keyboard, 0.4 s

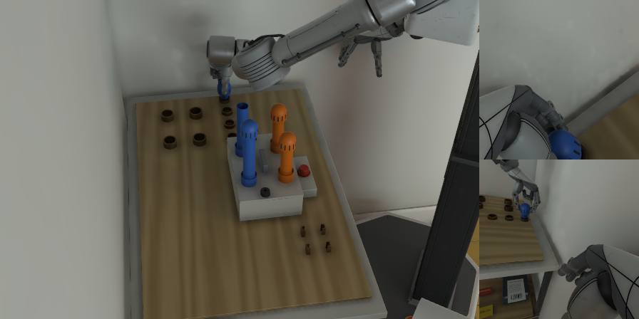R 368 1179 1704, -17 94 -28, -87 -1 49, 104, tips 9 -10 133, 25 112 135, 7 113 135, -11 113 131. L -57 1213 1660, -1 100 0, 11 0 -99, 34, tips 14 -24 134, 26 -74 135, 7 -75 135, -11 -43 68. Base. Camera 2079, -1 68 74, 100 1 0

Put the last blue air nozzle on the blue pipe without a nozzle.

L> d7 r46 s40 e4 x15 ring 0 -1 -4
